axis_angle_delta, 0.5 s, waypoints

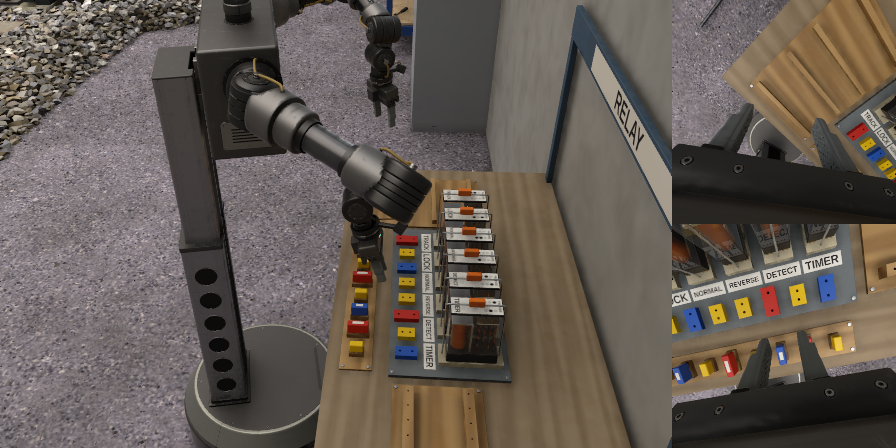R 334 -332 183, 26 -6 -96, -21 -98 1, 32. L 454 291 268, 9 4 -99, 38 -93 0, 71. Base. Camera 102 -1559 1255, 8 80 -60, 99 -12 -3

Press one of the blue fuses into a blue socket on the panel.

right position: -4.9 3.8 -10.5; rotation: -0.10 -0.99 0.03 2.2
left position: 0.0 0.0 0.0
base: 0.0 0.0 0.0
